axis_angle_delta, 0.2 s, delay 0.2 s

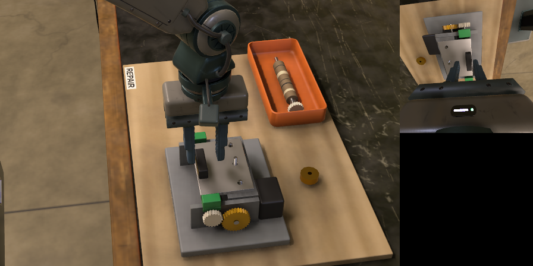R 486 32 115, 1 -1 -100, -100 8 -1, 32. Base. Camera 326 -644 784, 16 72 -67, 97 -22 0

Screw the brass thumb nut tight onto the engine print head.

position: 9.4 0.0 1.0; rotation: 0.08 0.95 -0.30 0.1; gripper: 4.2
base: 0.0 0.0 0.0
